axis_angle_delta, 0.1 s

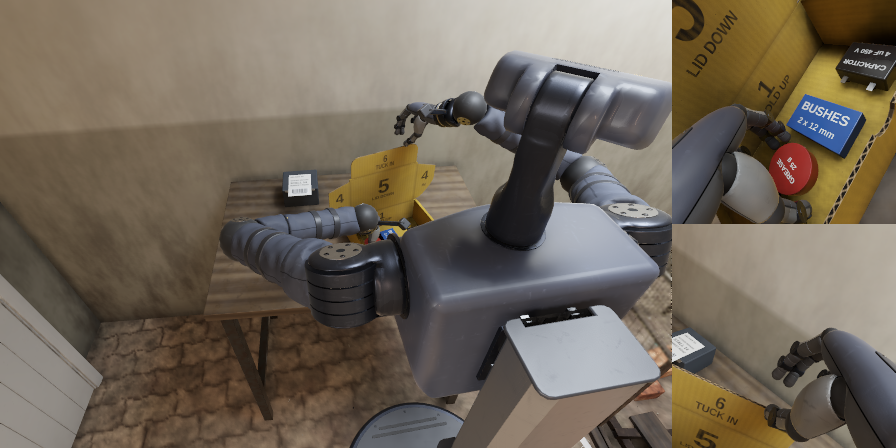R 612 -31 316, 25 33 -91, 93 19 32, 26, tips 15 26 125, 24 67 125, 7 67 125, -10 40 66, -21 39 60. L 512 73 19, 0 0 -100, -95 31 0, 65, tips 15 -6 125, 24 -87 126, 6 -87 126, -10 -41 65, -22 -39 59. Base. Camera -278 274 873, 72 -9 -69, -16 -99 -4

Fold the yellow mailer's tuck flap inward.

right position: -0.1 0.0 -0.6; gripper: 2.6; thumb: 0.0 0.0 0.0; index: 0.0 0.0 0.0; middle: 0.0 0.0 0.0; ring: 0.0 0.0 -0.1; little: 0.1 0.0 0.0
left position: 0.0 0.0 -0.2; gripper: 6.6; thumb: 0.0 0.0 0.0; index: 0.0 0.0 0.0; middle: 0.0 0.0 0.0; ring: 0.0 0.0 0.0; little: 0.0 0.0 0.0
